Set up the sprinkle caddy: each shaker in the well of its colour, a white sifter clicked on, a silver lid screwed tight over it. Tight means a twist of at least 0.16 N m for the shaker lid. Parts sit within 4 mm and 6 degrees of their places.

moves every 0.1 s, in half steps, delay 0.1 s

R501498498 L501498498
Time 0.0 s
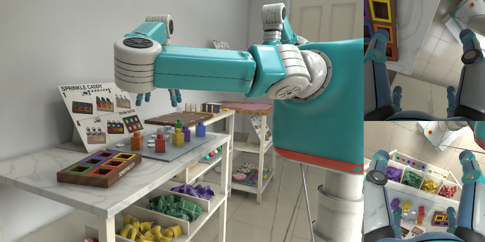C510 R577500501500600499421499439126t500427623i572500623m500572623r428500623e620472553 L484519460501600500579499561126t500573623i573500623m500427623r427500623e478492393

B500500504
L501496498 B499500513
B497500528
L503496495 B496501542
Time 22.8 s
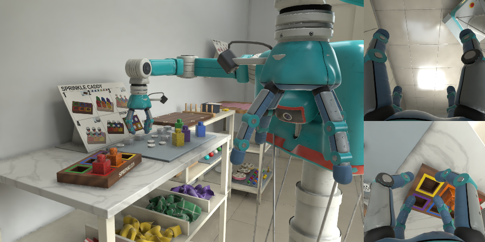C510 R467546500500600500428500431049t500469623i531500623m500531623r469500623e509490555 L533519331500600501474499597126t500573623i573500623m500427623r427500623e593491300

R564496597500558500500
R565496595498534499500
R565498595
R563498594
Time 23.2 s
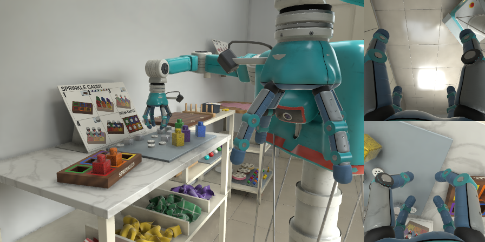C510 R482547521500600500415499448049t500469623i531500623m500531623r469500623e527484572 L533519331500600501474499597126t500573623i573500623m500427623r427500623e593491300

R563496594
R558496585
R551496572
R537496556
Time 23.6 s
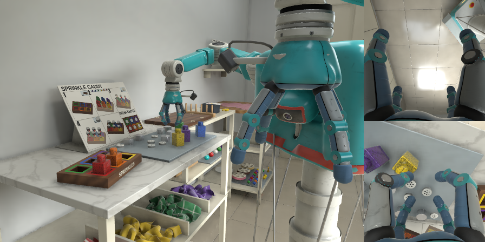C510 R494546538500600500415499448049t500469623i531500623m500531623r469500623e546473581 L533519331500600501474499597126t500573623i573500623m500427623r427500623e593491300

R527498540
R515498523
hold
hold
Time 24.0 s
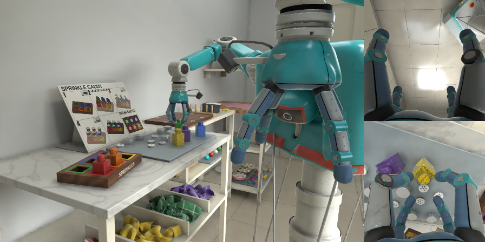C510 R496546542500600500415500447049t500469623i531500623m500531623r469500623e552470581 L533519331500600501474499597126t500573623i573500623m500427623r427500623e593491300

hold
R498526499t500497500i503500500m500503500r497500500
R497554501
R499562502
R500550500
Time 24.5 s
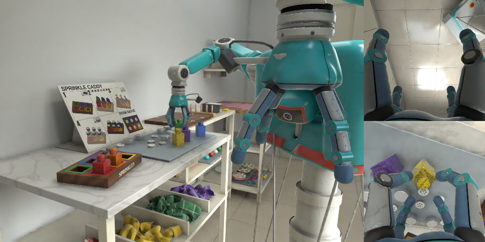C510 R496556542500600500415500447054t500466623i534500623m500534623r466500623e548473581 L533519331500600501474499597126t500573623i573500623m500427623r427500623e593491300

R500534500500500500500
R502520501
hold
hold
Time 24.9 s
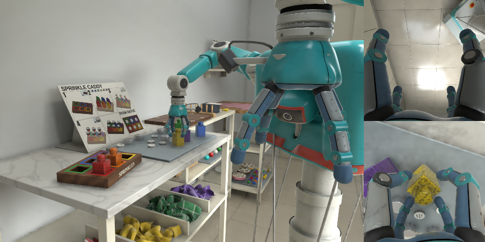C510 R496562542500600500415500447055t500466623i534500623m500534623r466500623e546476581 L533519331500600501474499597126t500573623i573500623m500427623r427500623e593491300

hold
Rt500508500i492500500m500492500r508500500
Rt500503499i496500499m500496499r504500499
Rt500511497i483500495m500483495r517500495
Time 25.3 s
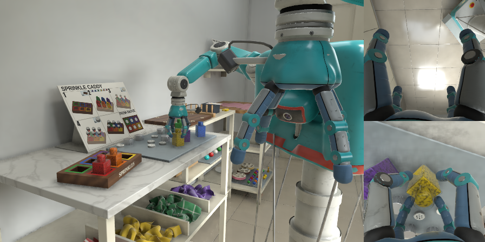C510 R496562542500600500415500447046t500470623i530500623m500530623r470500623e546476581 L533519331500600501474499597126t500573623i573500623m500427623r427500623e593491300

Rt500504500i496500500m500496500r504500500
Rt500502501r499500501
R500490500500498500500t500503500i493500499m500494499r507500499
R495474497500492500500t500514494i478500490m500478490r523500490
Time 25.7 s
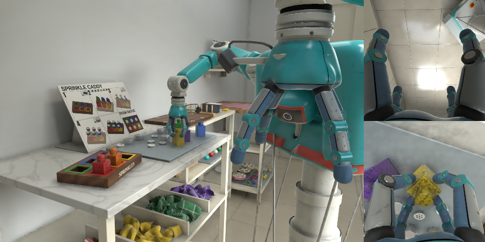C510 R496561542500600500415500447040t500473623i526500623m500526623r473500623e547475581 L533519331500600501474499597126t500573623i573500623m500427623r427500623e593491300

R485456490500486500500t500523488i467500480m500467480r534500481
R461450476500480500500t500523487i467500479m500468480r533500480
R438452458500474500500i468500480
R421466443500472500500t500522488e428534471
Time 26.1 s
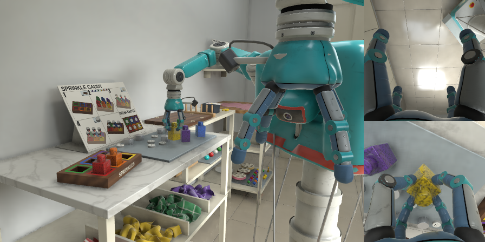C510 R487552537500600500424500435036t500475622i524500621m500524621r475500622e541478580 L534518331500600501474499597126t500573623i573500623m500427623r427500623e593491300

R418480432500474500500r532500481e413534455
R419490424501474503500e414542448
R424494420501472503500e415540438
R431496414500472500500
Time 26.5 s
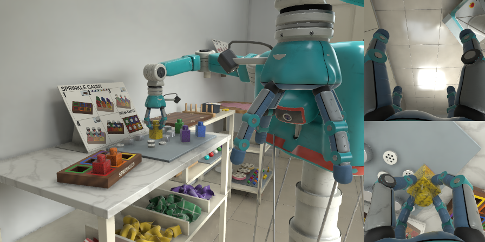C510 R469550521501600500439500421036t500475621i524500621m500524621r475500622e522486569 L533519331500600501474499597126t500573623i573500623m500427623r427500623e593492300

R435494407499472502500
R443496404501474503500
R450496403501474503500
R458496410499474502500
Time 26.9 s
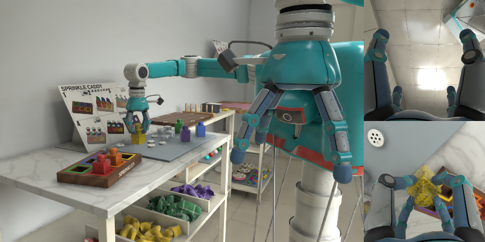C510 R454550498500600500458500409036t500475621i524500621m500524621r475500622e507492551 L533519331500600501474499597126t500573623i573500623m500427623r427500623e593492300

R469496420500474500500
R478496437500478500500
R487494455499482502500
R495494478499490502500
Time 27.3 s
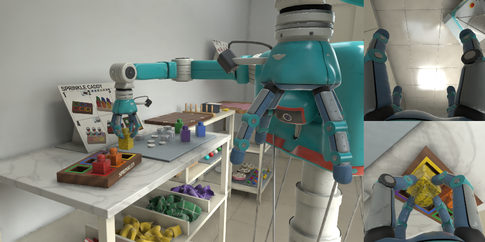C510 R449550486501600500473500404036t500475621i524500621m500524621r475500622e500494538 L533519331500600501474499597126t500573623i573500623m500427623r427500623e593492300

hold
R502496501
hold
R502500501
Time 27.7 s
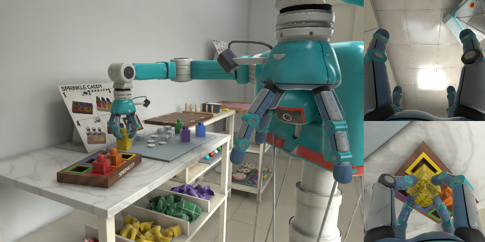C510 R449550486500600500473500404036t500475621i524500621m500524621r475500622e500494537 L533519331500600501474499597126t500573623i573500623m500427623r427500623e593492300

R500516500
R500532500
R501534498
R503528499
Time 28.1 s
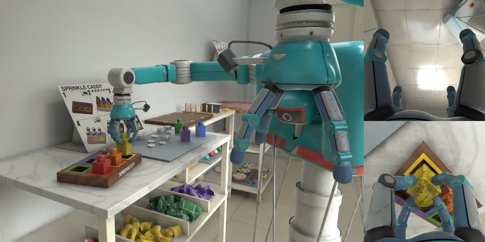C510 R449557486500600500473500404036t500475621i524500621m500524621r475500622e500498536 L533519331500600501474499597126t500573623i573500623m500427623r427500623e593492300

R502524501
R503526499m501469480r531500482e501510498
R501520498e501504498
R503510499
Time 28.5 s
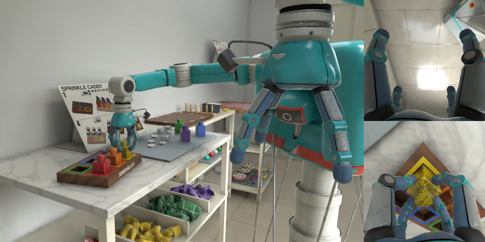C510 R449562486500600500473500404036t500475621i524500621m500524621r475500622e500500536 L533519331500600501474499597126t500573623i573500623m500427623r427500623e593491300

R503502499
hold
R500502500
hold
Rt500517492i475500487m501475487r524500488
R501500498t500506498i491500497m500491497r509500497
R501498498t500499500i501500500m500501500r499500500
R500496500t500498500i502500500m500502500r498500500
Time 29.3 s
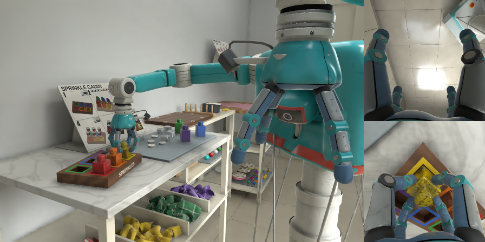C510 R449562486500600500473500404039t500473622i526500622m500525622r474500622e500500536 L533519331500600501474499597126t500573623i573500623m500427623r427500623e593491300

R502490501t500498500i502500500m500502500r498500500
R502470501
R502446501
R508428506
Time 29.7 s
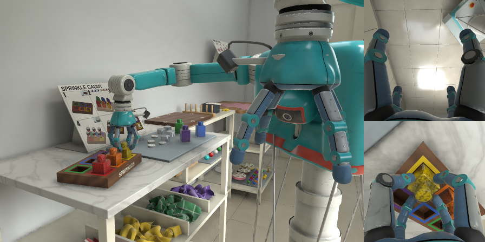C510 R449557486500600500473500404042t500471622i527500622m500526622r472500622e500497537 L533519331500600501474499597126t500573623i573500623m500427623r427500623e593491300

R519424516t500499501i502500501m500503501r498500501
R549448540t500498501i503500501m500504501r497500501
R578478563500498500500t500498501i504500501m500504501r497500501
R589494578500484500500m500503501e556478599
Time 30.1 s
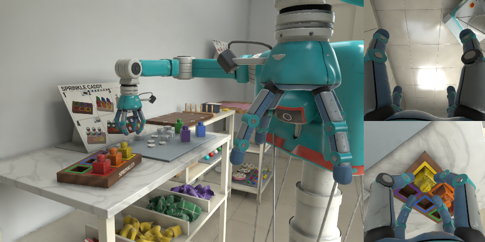C510 R459546493500600500474500404046t500470623i529500623m500529622r470500623e505491549 L533519331500600501474499597126t500573623i573500623m500427623r427500623e593491300

R589496582500468500500t500499500r498500500e565474595
R584498587499454497500t500499500e573470590
R579500588499446497500m500501500
R573498592501450498500
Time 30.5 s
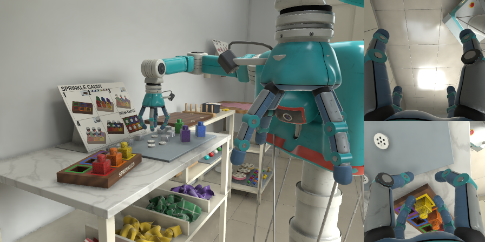C510 R477547511500600500505500400049t500469623i531500623m500531623r468500623e522485568 L533519331500600501474499597126t500573623i573500623m500427623r427500623e593492300

R567496594500462500500
R565496597499478497500
R559496601
R554498603
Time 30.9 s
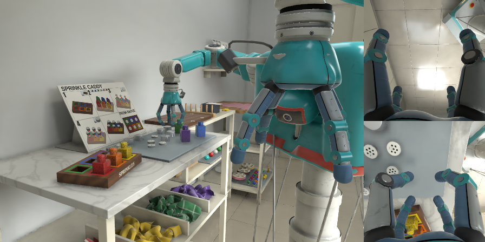C510 R492546532500600500524500403049t500469623i531500623m500532623r468500623e543475580 L533519331500600501474499597126t500573623i573500623m500427623r427500623e593492300

R549498603
R540496594500500500500
R533496586
R522498567
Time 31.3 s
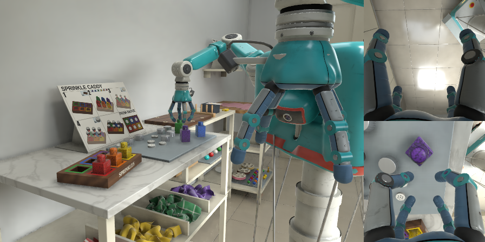C510 R502546555500600500524500403049t500469623i531500623m500532623r468500623e561465582 L533519331500600501474499597126t500573623i573500623m500427623r427500623e593492300

R514498547
R507496526
R503496508
hold
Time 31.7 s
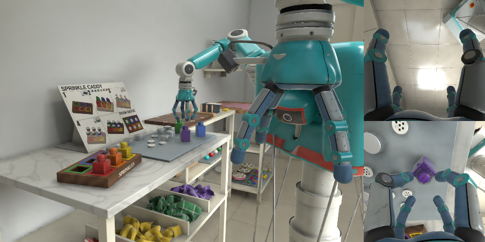C510 R503546559500600500524500403049t500469623i531500623m500532623r468500623e565462581 L533519331500600501474499597126t500573623i573500623m500427623r427500623e593492300

hold
R503528499t500497500i503500500m500503500r498500500
R503556499
R502560501r498500500
R502550501m500501500
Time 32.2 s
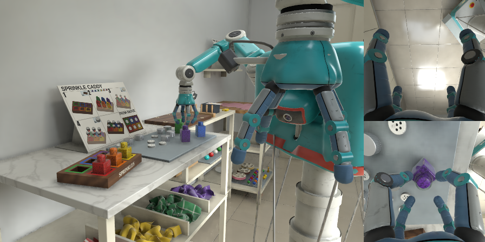C510 R504555559500600500524500403054t500466623i533500623m500534623r467500623e561465582 L533519331500600501474499597126t500573623i573500623m500427623r427500623e593492300

R503536499
R500520500
hold
hold
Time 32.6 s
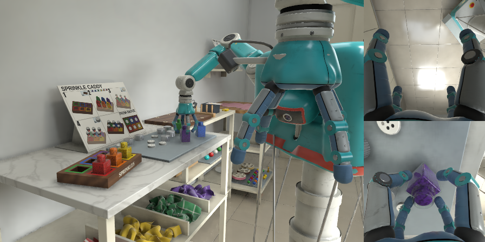C510 R504562559500600500524500403055t500466623i534500623m500534623r466500623e558467582 L533519331500600501474499597126t500573623i573500623m500427623r427500623e593492300

R502496501
hold
Rt500504500i496500500m500496500r504500500
Rt500508500i492500500m500492500r508500500
R500496500498500499500t500507498i490500497m500489497r511500497
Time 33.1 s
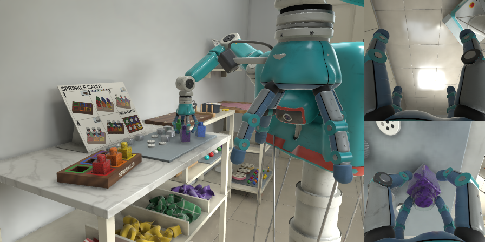C510 R504562559500600500524500403046t500471623i530500623m500530623r470500623e558467582 L533519331500600501474499597126t500573623i573500623m500427623r427500623e593492300

Rt500502500i498500500m500498500r502500500
Rt500504500i496500500m500496500r504500500
Rt500504500i494500499m500494499r507500499
R501490498t500515494i478500491m500478491r522500491
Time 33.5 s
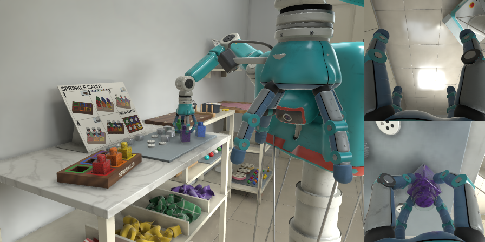C510 R504562559500600500524500403039t500473623i527500623m500526623r474500623e558467582 L533519331500600501474499597126t500573623i573500623m500427623r427500623e593492300

R494470495500504500500t500523488i467500481m500467481r533500480
R481450488502510501500t500524486i466500479m500467479r534500478
R453446472502514501500t500523487i467500480r533500479
R426452452500514500500m500468480
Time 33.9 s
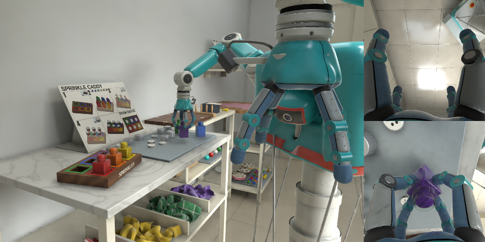C510 R496553555500600500516500401035t500475622i525500622m500524622r476500622e557467582 L534518331500600501474499597126t500573623i573500623m500427623r427500623e593492300

R405470439500514500500
R393484431500516500500t500522488e399562479
R394492425502516501500e392556462
R396494421502516501500
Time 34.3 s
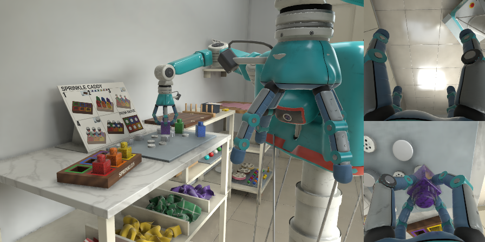C510 R473550540500600500504500400035t500475622i525500622m500524622r476500622e537480578 L533519331500600501474499597126t500573623i573500623m500427623r427500623e593491300

R399496416502516501500
R404496410499516502500
R413496405499516502500
R418494399501516503500
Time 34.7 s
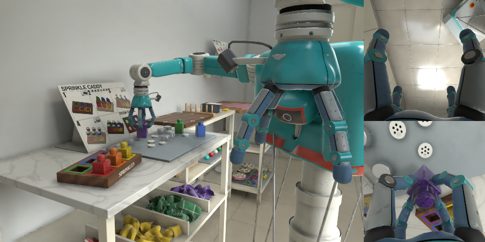C510 R455550523501600499493499400035t500475622i525500622m500524622r476500622e515490562 L533519331500600501474500597126t500573623i573500623m500427623r427500623e593492300

R425494395501516503500
R429496395501516503500
R435496405502516501500
R444494416500516500500
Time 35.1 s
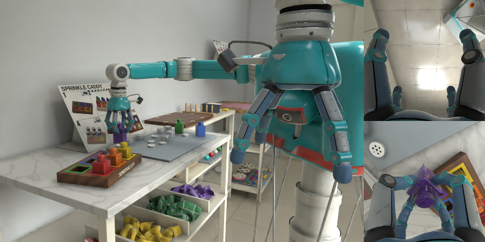C510 R438550501501600500481500402035t500475622i525500622m500524622r476500622e500494538 L533519331500600501474500597126t500573623i573500623m500427623r427500623e593492300

R459494435499514502500
R471494454501510503500
R484496479501506503500
hold
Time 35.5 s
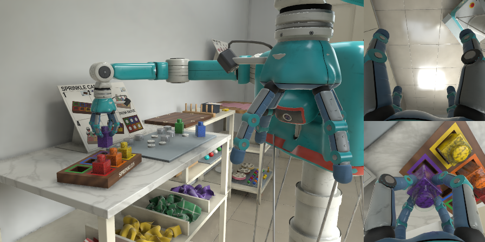C510 R431550491500600500473500404035t500475622i525500622m500524622r476500622e496495522 L533519331500600501474499597126t500573623i573500623m500427623r427500623e593491300

hold
hold
hold
R503516499e500504500
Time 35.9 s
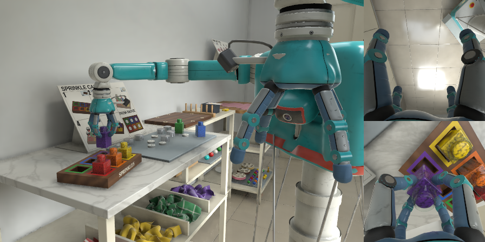C510 R431550491500600500473500404035t500475622i525500622m500524622r476500622e496495522 L533518331500600501474499597126t500573623i573500623m500427623r427500623e593492300

R504536500e500514500
R504538500e502518501
R503530499
R503524499
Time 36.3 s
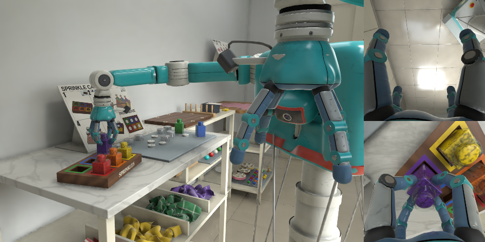C510 R431559491500600500473500404035t500475622i525500622m500524622r476500622e496498522 L533519331500600501474499597126t500573623i573500623m500427623r427500623e593491300

R502524501
R500518500
R502512501
R502504501
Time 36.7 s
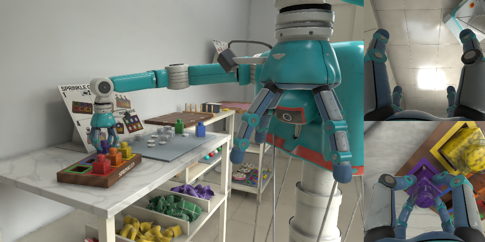C510 R431563491500600500473500404035t500475622i525500622m500524622r476500622e496501521 L533519331500600501474499597126t500573623i573500623m500427623r427500623e593491300

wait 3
Rt500517492i474499486m500475487r526499487
R502498501t500506498i490500497m500491497r510500497
R502494501500500500500t500499500i501500500m500501500r499500500
R503488499t500498500i502500500m500502500r498500500
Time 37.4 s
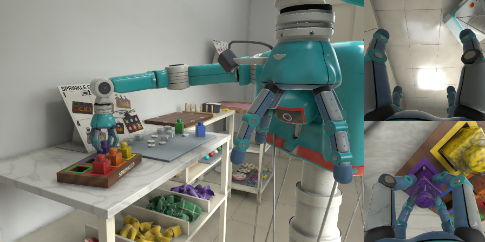C510 R431563491500600500473500404038t500474622i526500622m500525622r474500622e496501521 L533519331500600501474499597126t500573623i573500623m500427623r427500623e593492300

R502466501500506500500t500497500i503500500m500503500r497500500
R504440502500514500500
R512416508500520500500
R526410515500522500500i502500500m500503500r498500500
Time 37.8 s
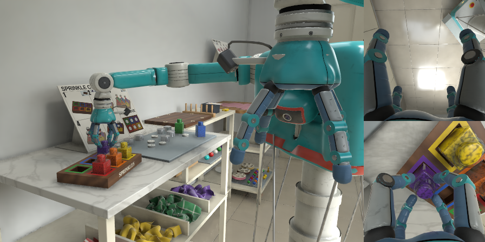C510 R431554491500600500467500406043t500471622i528500622m500527622r472500622e496496524 L533519331500600501474499597126t500573623i573500623m500427623r427500623e593491300

R551434532500522500500t500499500i502500500r497500500e518460580
R579468548500522500500t500498501i503500501m500503501
R596486563500522500500
R603494571498522499500m500502501
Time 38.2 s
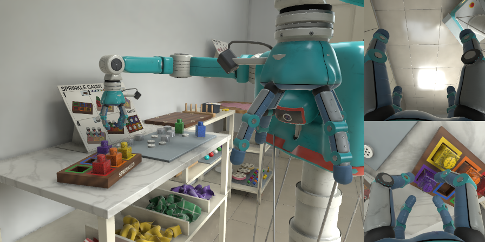C510 R444543499499600500452500412047t500470623i530500623m500530623r469500623e504489545 L533519331500600501474499597126t500573623i573500623m500427623r427500623e593492300

R608498579499524497500
R607498580499526497500r499500501e581470603
R605498586499526497500
R601498588499526497500
